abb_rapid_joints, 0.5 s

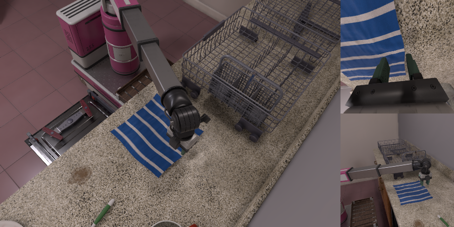R joints 29 103 286 275 0 -103 62, 875 -527 64, -1 0 -100, 100 -3 -1, 42. Camera 1077 -877 906, -32 43 -85, 75 66 5
MoveAbsJ [29.3,102.6,285.5,274.9,-0.4,-102.8,62.0], vmax, fine, tool0;
g_MoveTo 41.7;

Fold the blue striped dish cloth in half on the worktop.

MoveAbsJ [29.1,100.5,282.2,271.7,-0.4,-100.7,62.7], vmax, fine, tool0;
g_MoveTo 25.2;
